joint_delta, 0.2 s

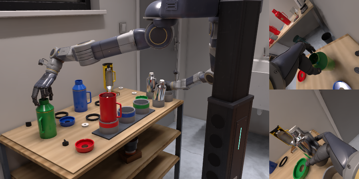R joints 48 29 -47 37 130 -39 -41, 622 -274 81, 48 83 -29, 86 -50 0, 92, tips 15 -8 124, 24 97 127, 6 101 125, -10 40 66, -22 39 59. L joints 38 76 -86 33 44 -93 110, 568 518 197, 0 0 -100, 38 -93 0, 68, tips 15 -5 124, 24 -88 125, 6 -88 125, -10 -40 66, -21 -40 59. Torso joints 668. Base. Camera -579 881 615, 73 -60 -31, -64 -77 -1

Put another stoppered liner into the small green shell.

R500500500499500500500493t500504500i500502499m500495500r500500500l500500500 L500500500499500500500490t500494500i500506500m500505500r500500500l500500500 B500500500
